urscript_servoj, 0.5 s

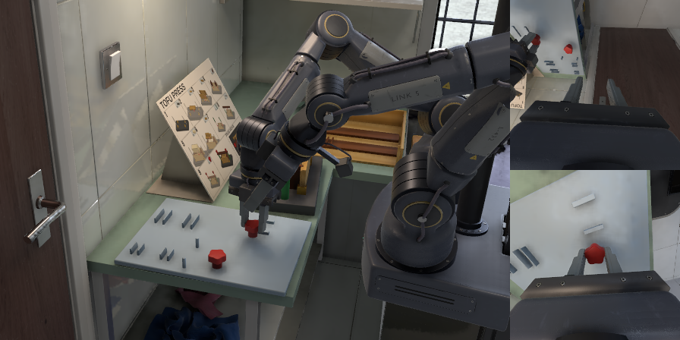R joints -20 65 27 87 -51 57 -8, 426 104 857, 1 0 -100, -99 14 -1, 35. L joints 9 -24 -13 126 -14 43 -17, 326 356 1081, 50 -1 -86, -4 100 -4, 46. Torso joints 525. Base. Camera 2 1231 1598, 32 -84 -45, -93 -37 3
servoj([-0.3557, 1.1313, 0.4736, 1.5116, -0.8851, 1.0007, -0.1458]) # right
rq_move(174) # right
servoj([0.1544, -0.4165, -0.2188, 2.2019, -0.2424, 0.7447, -0.3033]) # left
rq_move(149) # left
set_torso([0.525])
set_base([0.000, 0.000, 0.0000])

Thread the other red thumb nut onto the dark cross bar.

servoj([-0.2506, 0.9191, 0.6205, 1.5572, -0.8148, 1.1958, -0.5409]) # right
rq_move(181) # right
servoj([0.2831, -0.1683, -0.0066, 2.2092, -0.3080, 0.6400, 0.2441]) # left
rq_move(114) # left
set_base([0.000, 0.000, -0.0002])
